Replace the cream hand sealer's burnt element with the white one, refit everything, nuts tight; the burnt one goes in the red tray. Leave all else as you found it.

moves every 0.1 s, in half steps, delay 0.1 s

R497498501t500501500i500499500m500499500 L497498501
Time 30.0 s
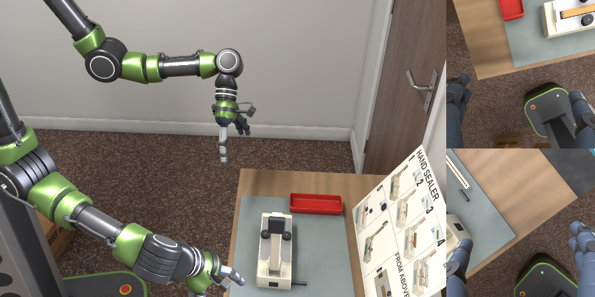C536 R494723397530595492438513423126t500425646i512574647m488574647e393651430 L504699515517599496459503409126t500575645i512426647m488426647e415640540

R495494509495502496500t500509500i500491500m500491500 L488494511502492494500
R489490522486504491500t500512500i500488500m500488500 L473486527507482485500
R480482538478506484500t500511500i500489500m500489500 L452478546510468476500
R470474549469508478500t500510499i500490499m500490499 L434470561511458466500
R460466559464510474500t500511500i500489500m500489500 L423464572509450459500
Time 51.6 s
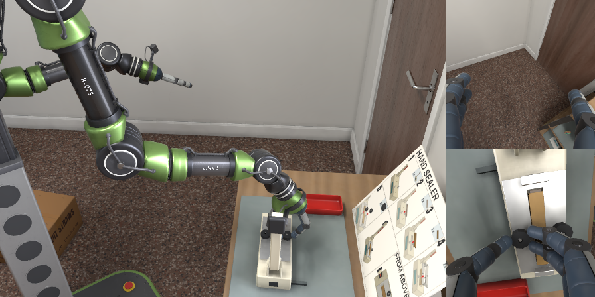C536 R537734460499600501406499533021t500479645i512518646m488518646e442650447 L452681586551557564578500437126t500575645i512426647m488426647e336643517

R501500498498654499500
R501498498497660497500
R500496500497662497500
R500494500498662499500t500502499
R501494498497662501500t500501500
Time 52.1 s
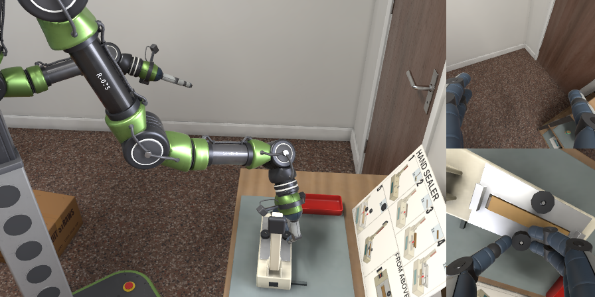C536 R537735460501600501481499598022t500480644i512518646m488519646e459645453 L452681586551557564578500437126t500575645i512426647m488426647e336643517

R499496497499662502500
R498496499499662502500
R496494499501652503500
R496494499501610503500
hold
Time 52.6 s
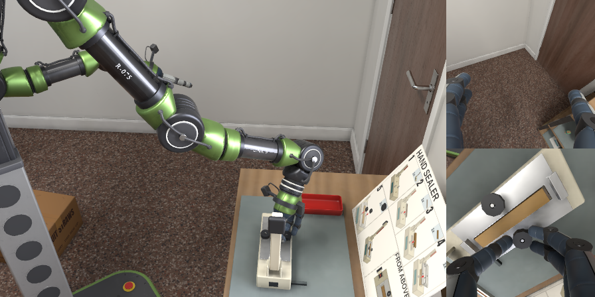C536 R537734460501600499576499565021t500481644i512519646m488519646e476637454 L452681586551557564578500437126t500575645i512426647m488426647e336643517

R498496499501526503500
hold
Ri500498499
hold
Rt500502501i500501500m500501500
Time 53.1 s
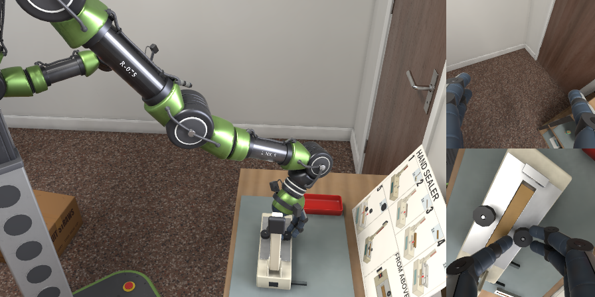C536 R537734460500600499587500550022t500481644i512520646m488520646e478636454 L452681586551557564578500437126t500575645i512426647m488426647e336643517

R497498501500498500500m500501501
R497498501500496500500t500499500i500499500m500499500
R497498501500490500500t500503498i500495499m500496499
R498500499501476498500t500508496i500492498m500492497
R500500500501436498500t500509497i500492498m500492498
R498498499501394498500i500492498m500492498
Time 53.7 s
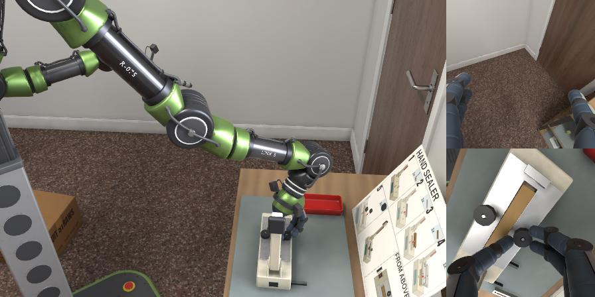C536 R537734460500600500583500556018t500483644i512519646m488518646e477637454 L452681586551557564578500437126t500575645i512426647m488426647e336643517

R498498499500364500500
R498498499500348500500t500509497i500492498m500494498
R498498499497342501500
R498498499498340499500
R496498501496338499500
